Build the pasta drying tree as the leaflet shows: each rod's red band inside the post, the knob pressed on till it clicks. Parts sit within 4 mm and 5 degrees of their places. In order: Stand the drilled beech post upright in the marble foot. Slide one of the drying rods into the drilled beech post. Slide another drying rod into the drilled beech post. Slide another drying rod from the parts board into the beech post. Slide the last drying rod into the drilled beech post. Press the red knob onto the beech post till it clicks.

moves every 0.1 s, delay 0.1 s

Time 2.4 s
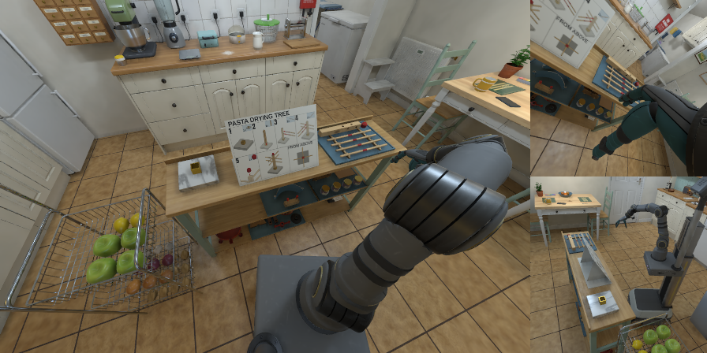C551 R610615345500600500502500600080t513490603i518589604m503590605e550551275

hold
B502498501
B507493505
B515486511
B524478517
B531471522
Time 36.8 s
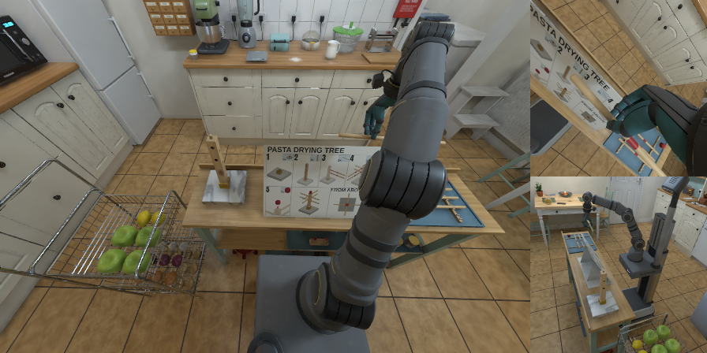C551 R568581352500585447503553585006t513529604i518549605m503548606e543553285

R429482502508500500500
R428485501508500500500
R428487501508500500500
R428490500507500500500m501492496
R428492499507500500500
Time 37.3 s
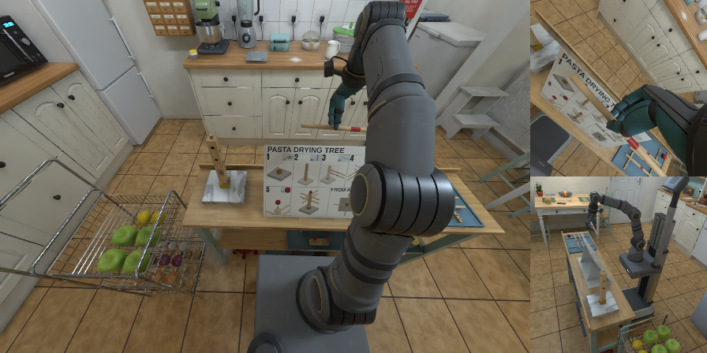C551 R539575353501590456503544590006t513529604i518549605m503548606e537550277

R427494498507500500500
R427496498507500500500
R427499498507500500500
R427502498507500500500
R427505498508500500500
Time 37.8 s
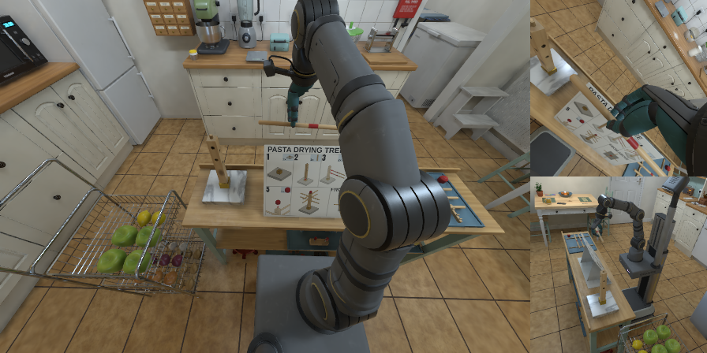C551 R513573353501593464504536593006t513529604i518549605m504548606e533549275

R428508498508500500500
R428512498508500500500
R429515498508500500500
R430519498510500500500
R432522497513500500500
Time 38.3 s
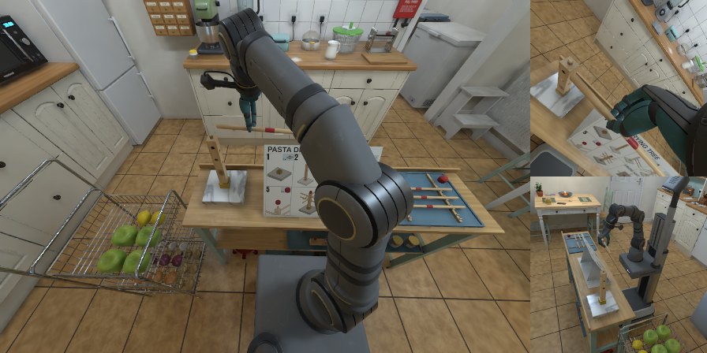C551 R483577352502597474504526597006t513529604i518549605m504548606e526551278

R435526496517499500500
R438529496521499500500
R441533496524499500500
R444536496525499499500
R446541496526499499500
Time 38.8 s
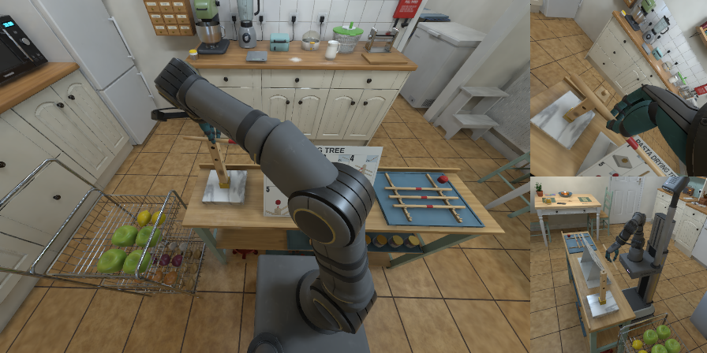C551 R455589351503600501504499600006t513529604i518549605m504548606e516554278

R448544496526499499500
R451547497526499499500
R454548497525499499500
R462544498522499499500
R471537498517499500500e469520495
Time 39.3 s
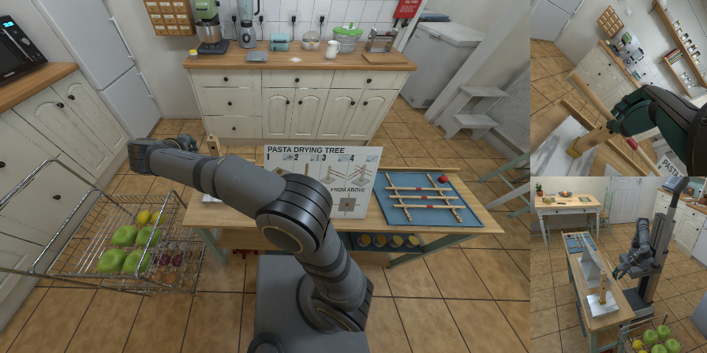C551 R436605351505595532503468595006t513529604i518549605m504548605e506559277

R483524499511499500500
hold
hold
hold
hold
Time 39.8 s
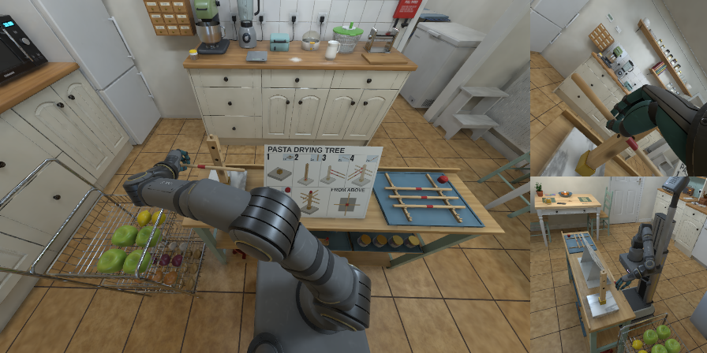C551 R428615351505588547502453588006t513529604i518549605m504548605e498564276

R501499500
hold
R503499500
hold
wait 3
B500503500
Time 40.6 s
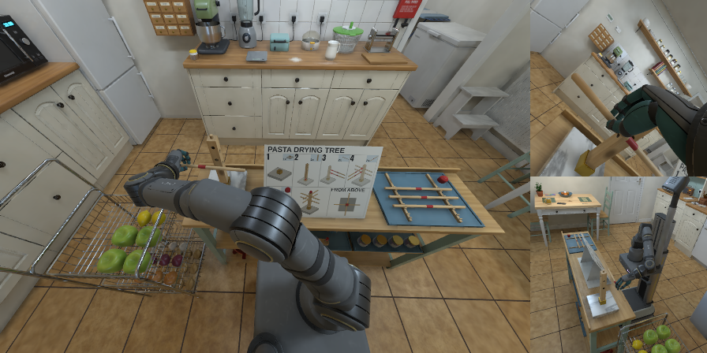C551 R428615351505588547502453588006t513529604i518549605m504548605e498564276

B500514500
B500530500
Rt501515495m500492496 B500545501
B500554501
B500556501
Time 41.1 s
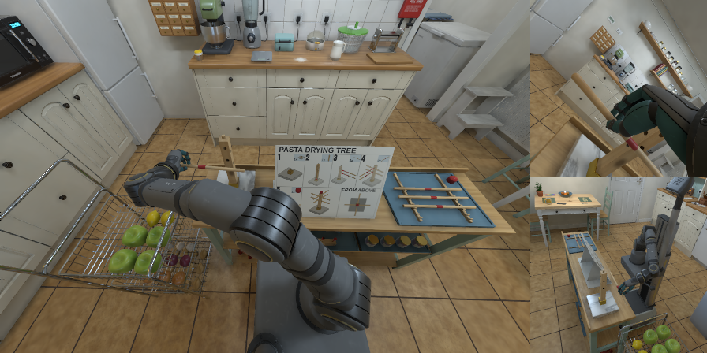C551 R428615351505588547502453588006t514529604i518549605m504548605e500564276

B500551501
B500540501
B500525500
hold
hold
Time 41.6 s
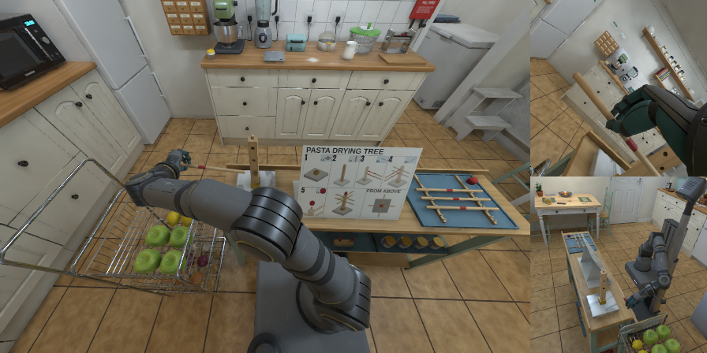C551 R429615351505588547502453588006t514529605i518549605m504547605e500563276

hold
hold
R499500500
hold
hold
R499507510500499499500
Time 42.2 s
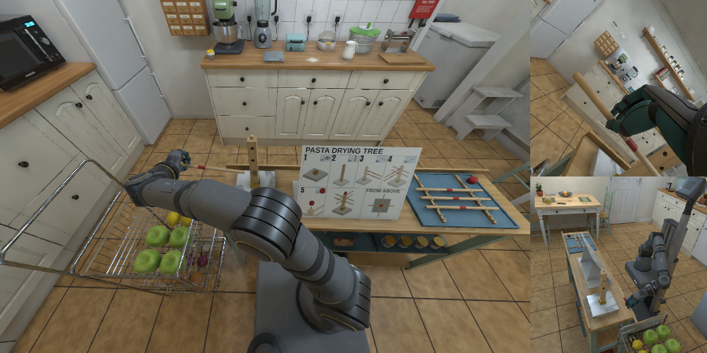C551 R428615351505588547502453588006t514529605i518549605m504547605e498564276

R497515520500498498500
R497524533500496496500
R498529539500495495500
R503528538500496495500
R506523531500496496500
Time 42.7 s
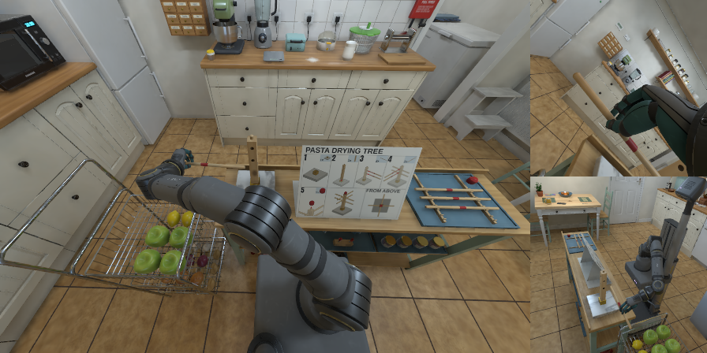C551 R427622360507588547496453588006t514529605i518549605m504547605e495568280

R507514520
hold
hold
hold
hold
Rt499515495i499493498m500492496
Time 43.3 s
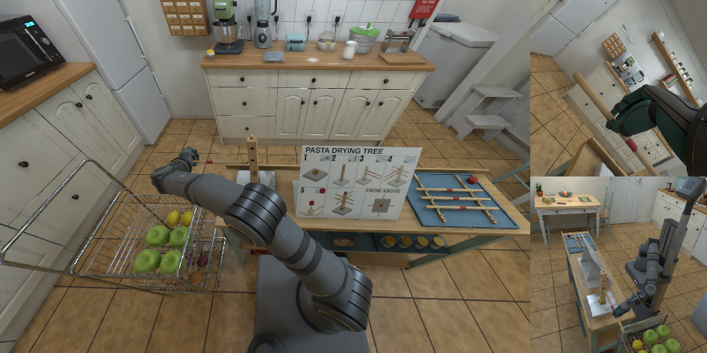C551 R429627367508588547492454588006t514529605i518549605m504547605e493571283

R503500500
R504500500
R506500500
R507499500
R508499500
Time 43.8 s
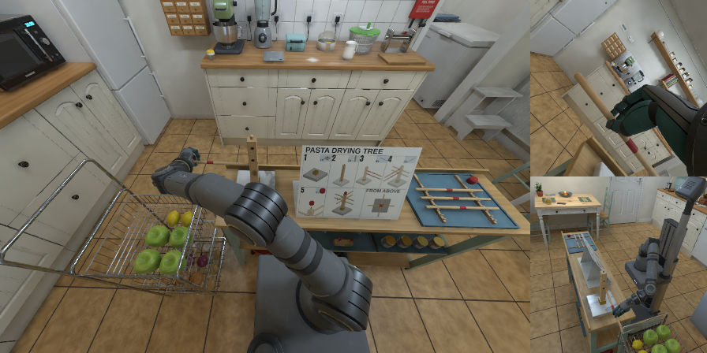C551 R430627367508588547492453588006t514530605i518549606m503547605e494570283

R509499500
R509499500
R508499500
R501499501
Rt497514494i499492497
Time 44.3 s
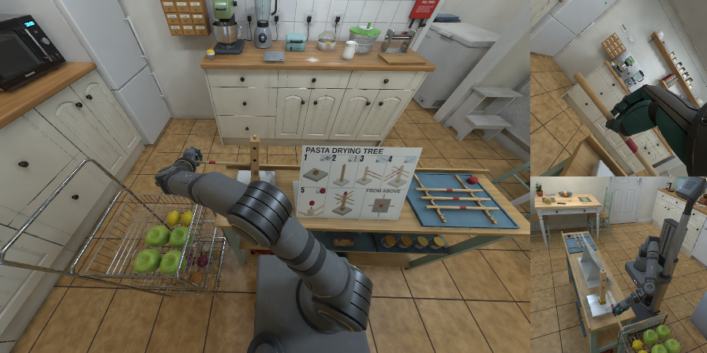C551 R432627366508588547492453588006t515530605i518549606m503547605e496569282

R499500501
hold
hold
hold
R496499501500498501500
R492499501500496501500
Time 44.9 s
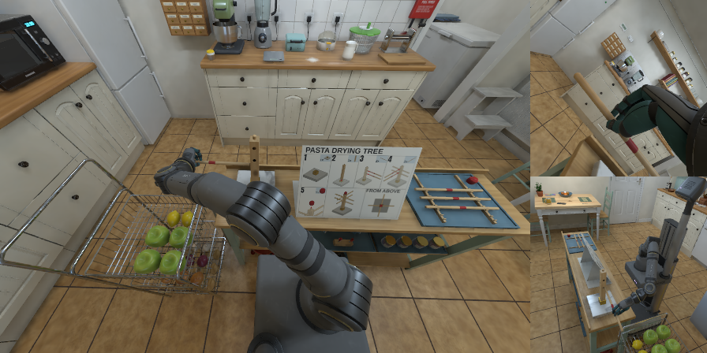C551 R431627367508588547492453588006t514529604i517549605m503547605e495570283

R492499501
R495499501500497500500
hold
hold
hold
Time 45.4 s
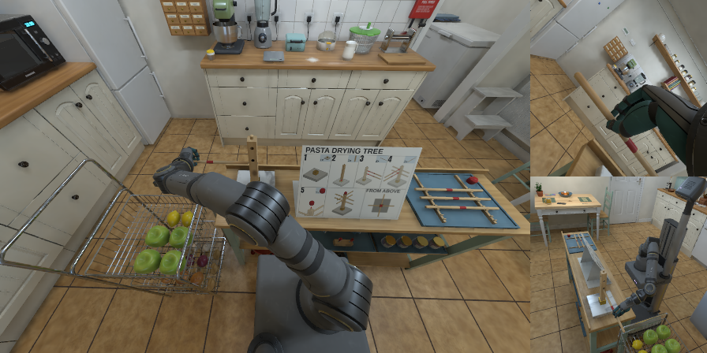C551 R429627367506588547489453588006t513529604i517549605m503547605e494570283

R501499500
R502499500500501500500
R503499500500502499500
R505500501500503498500t497515494i500493497
R506500501
R508500501
R509500500
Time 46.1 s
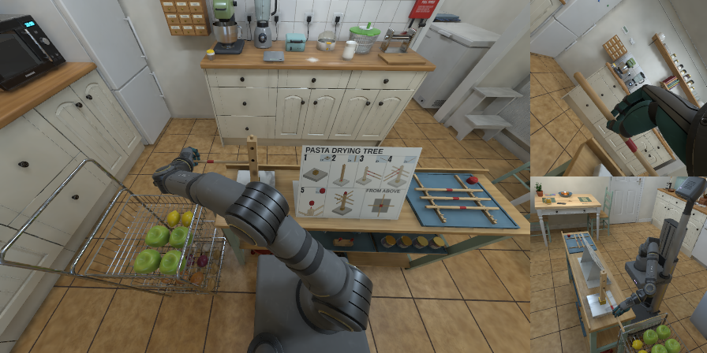C551 R430627367508588547490454588006t513529604i517549605m503547605e494570283

R509499500
R508499500
R507499500
R501499501
hold
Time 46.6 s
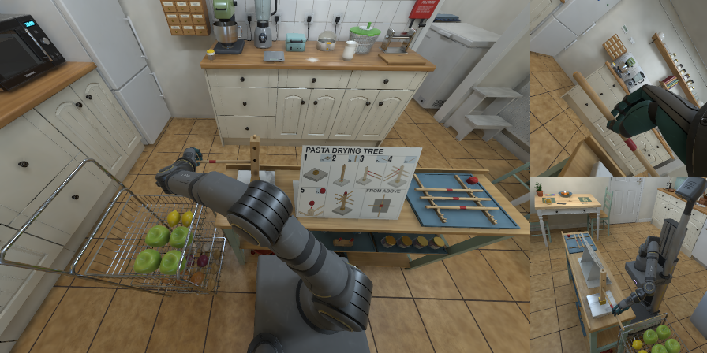C551 R432627367508588547490454588006t513530604i517549605m503547605e496569283

hold
R501500501
hold
hold
R495499501500502500500
R491499501500503499500
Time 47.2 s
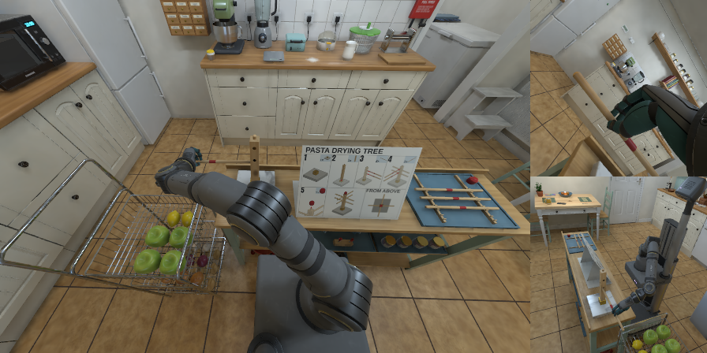C551 R432627367509588547490454588005t512530604i517549605m503547605e495569283

R490499501500503499500
R494500500
hold
hold
hold
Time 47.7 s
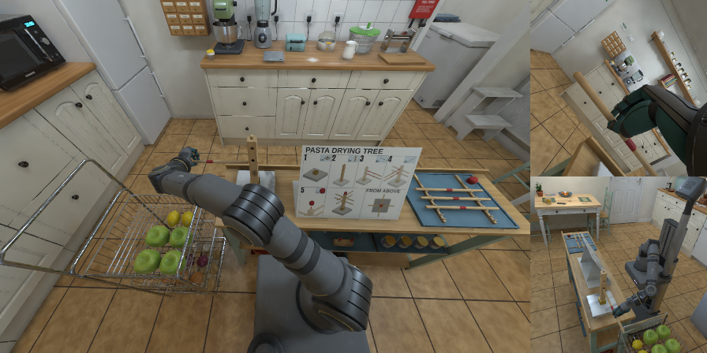C551 R429627367511588547493454588005t512530604i517549605m503547605e492573284

hold
R502499500500501500500
R504499500500502500500
R506499500
R508499500
R508499500
R508500500
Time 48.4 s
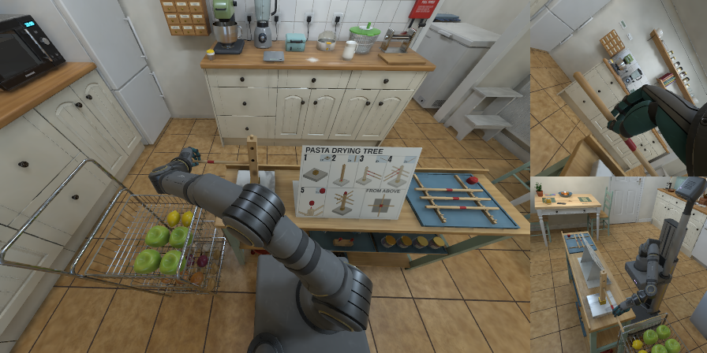C551 R430627367512588547494454588005t512530604i517549605m503547605e493572284

R508500500
R508499500
R506499500
hold
hold
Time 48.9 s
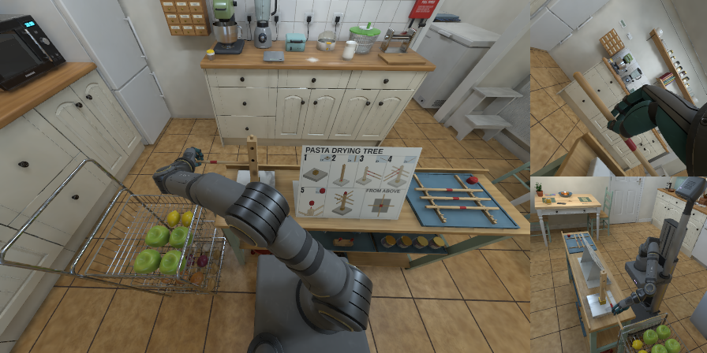C551 R433627367512588547494454588005t512530604i517549605m503547605e494570283

hold
R513499500t499514495i500494498m501492495
R525499500
R536499500
R541499499
R542499499499500499500
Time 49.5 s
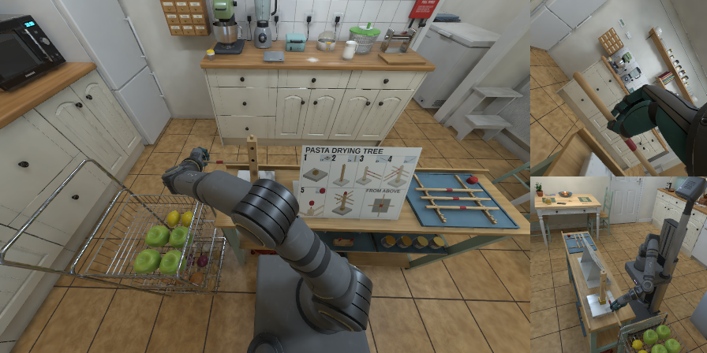C551 R442627367512587547494453588006t512530604i517549605m503547604e499565281

R544499499
R544500499
R544500499
R544499500t503510496i500494497m500498500
R543499499t503506498
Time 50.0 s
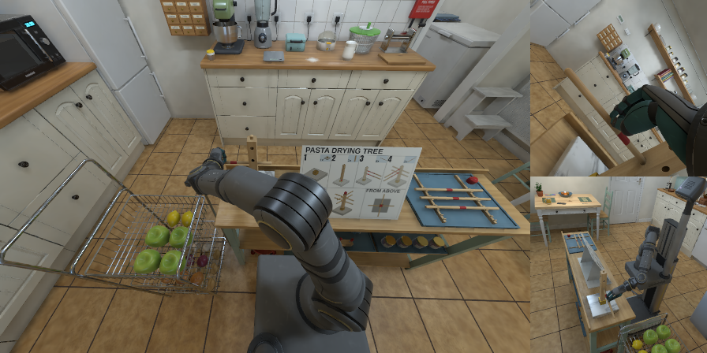C551 R459627366512588547494454588000t511538601i517545604m503543602e509557277

R540500499t501494503i500503502m500503503
R536500499t501491503i500506502m500499502
R525500500m500497501
Rt501502499i500498499m500499499
R506501501t500508498
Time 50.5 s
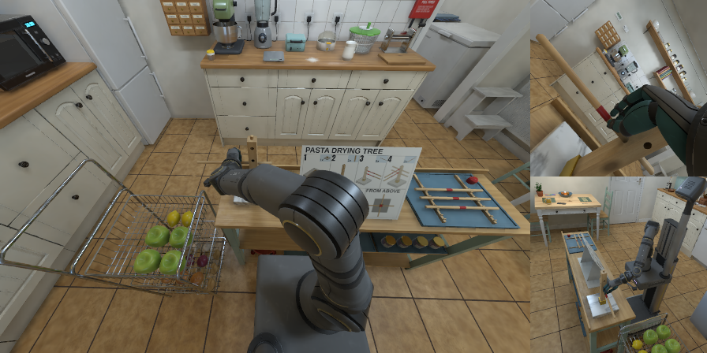C551 R471626366512588547494454588004t513530604i518550605m503545606e515553275

Ri500496499
Rt500505499m501498499
Rt499502499m501496498
R500499500t500501500i500499500m500498499
R497496499499501501500t500499500i500501500m499500500
R490495499499502502500t500499500m499501500
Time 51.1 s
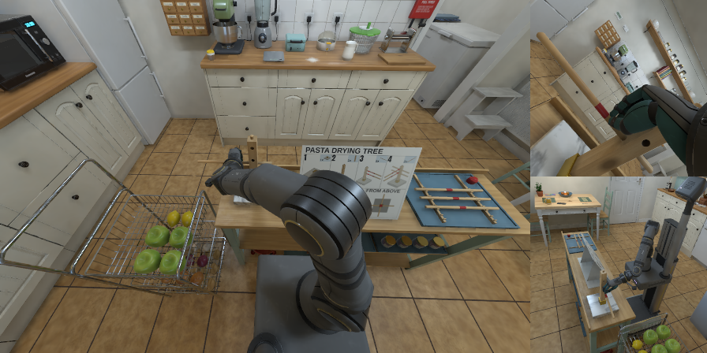C551 R472626366513588546494454589000t513535603i518547605m504547605e516553275

R481496501499503503500t500498500i500502500m500503500
R472499502499503504500t500491501i500508501m500508500
R465501504499504505500t499489501i500509501m500509500
R464502505499504506500t499490501i500506500m500507500
R465503506499504506500
